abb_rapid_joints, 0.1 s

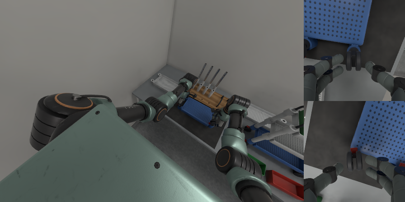R joints 41 -11 50 -8 -92 -15, 618 -135 95, 0 0 -100, 93 37 0, 38, tips 0 -28 145, 12 27 147, -12 27 146. L joints 43 -10 48 -8 -91 12, 622 139 95, 0 0 -100, -100 -10 0, 37, tips 0 28 146, 12 -27 147, -12 -27 147. Torso joints 769. Base. Head 37 55. Camera 112 44 768, 45 35 -82, 61 -79 0
T_ROB_R: MoveAbsJ [41.3,-10.9,50.3,-8.4,-91.8,-14.7], vmax, fine, tool0;
T_ROB_R: g_MoveTo 38.0;
T_ROB_R: Set_thumb [0.0,-27.9,145.3];
T_ROB_R: Set_index [11.5,27.1,146.7];
T_ROB_R: Set_middle [-11.5,27.5,146.3];
T_ROB_L: MoveAbsJ [42.9,-10.3,47.6,-7.6,-91.0,12.5], vmax, fine, tool0;
T_ROB_L: g_MoveTo 37.4;
T_ROB_L: Set_thumb [0.0,27.6,145.7];
T_ROB_L: Set_index [11.5,-26.8,147.1];
T_ROB_L: Set_middle [-11.5,-27.0,147.2];
Set_torso [769.1];
Set_base [0.0,0.0,0.0];
Set_head [37.4,55.0];

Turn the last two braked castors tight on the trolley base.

T_ROB_R: MoveAbsJ [41.5,-10.9,48.0,-8.3,-89.9,-15.4], vmax, fine, tool0;
T_ROB_R: g_MoveTo 29.4;
T_ROB_R: Set_thumb [0.0,-22.8,145.3];
T_ROB_R: Set_index [11.5,22.6,146.7];
T_ROB_R: Set_middle [-11.5,23.9,146.3];
T_ROB_L: MoveAbsJ [43.1,-10.2,45.3,-7.8,-88.6,14.7], vmax, fine, tool0;
T_ROB_L: g_MoveTo 27.1;
T_ROB_L: Set_thumb [0.0,23.3,145.7];
T_ROB_L: Set_index [11.5,-21.6,147.1];
T_ROB_L: Set_middle [-11.5,-21.0,147.2];
Set_base [0.1,-0.1,0.0];
